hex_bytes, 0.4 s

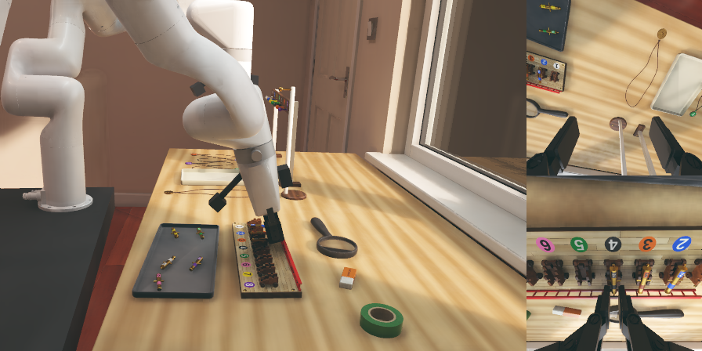R 39 340 823, 28 96 3, -11 0 99, 11. L -64 181 1099, 0 100 0, -42 0 91, 89. Camera 392, 1 27 96, 100 -5 0

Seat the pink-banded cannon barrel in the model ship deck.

7F48007E080A80181AC5D800800800800800800000
